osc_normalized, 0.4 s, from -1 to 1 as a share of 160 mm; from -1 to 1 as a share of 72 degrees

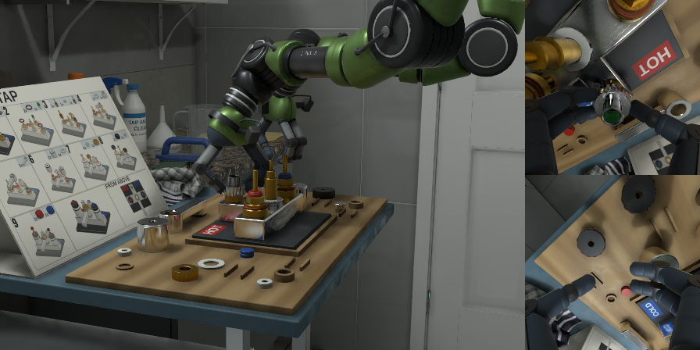R 548 -238 91, 0 0 -100, -84 54 0, 38, tips 0 -28 130, 12 27 131, -12 27 130. L 548 -4 77, -2 -1 -100, 69 72 -2, 31, tips 0 25 128, 12 -23 130, -12 -23 130. Base. Camera 52 1174 379, 34 -92 -21, -94 -35 0

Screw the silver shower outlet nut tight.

[0.000, 0.000, 0.000, 0.000, 0.000, 0.000, 0.40, 0.000, 0.000, 0.000, 0.000, 0.000, 0.000, 0.000, 0.000, 0.000, -0.001, -0.002, -0.002, 0.000, 0.000, 0.283, 0.39, 0.000, 0.088, 0.030, 0.000, -0.071, 0.022, 0.000, -0.073, 0.023, 0.000, 0.000, 0.000]
